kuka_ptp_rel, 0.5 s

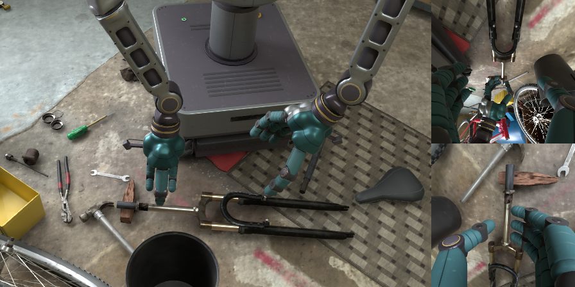R joints 53 108 15 70 26 -32 100, 510 -336 134, 25 -11 -96, -95 16 -26, 37, tips 0 -35 232, 37 31 234, 0 31 234, -37 31 234. L joints 7 96 -7 74 43 21 121, 580 -21 325, -9 -46 -88, 98 -19 0, 175, tips 0 103 232, 37 -101 235, 0 -101 234, -37 -101 235. Torso joints 22. Camera 1372 -420 1402, -62 18 -76, 20 98 7

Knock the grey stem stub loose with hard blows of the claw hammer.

R: PTP_REL {A1 1.73, A2 0.97, A3 -0.72, A4 -4.32, A5 0.00, A6 7.23, A7 -1.46}
R: GRIP(43.7)
L: GRIP(175.8)
